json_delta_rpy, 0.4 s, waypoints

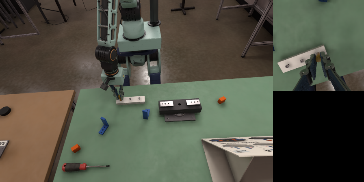R 420 -91 58, 0 0 -100, -10 -100 0, 13. Base. Camera 925 68 705, -63 -8 -77, 0 99 -10

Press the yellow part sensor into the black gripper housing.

{"arm": {"position": {"x": 6.4, "y": 27.0, "z": 32.8}, "rotation": {"roll": -0.1, "pitch": 0.0, "yaw": 0.6}, "grip": 0.00}, "base": {"forward": -0.1, "left": 0.1, "turn_left": 0.0}}
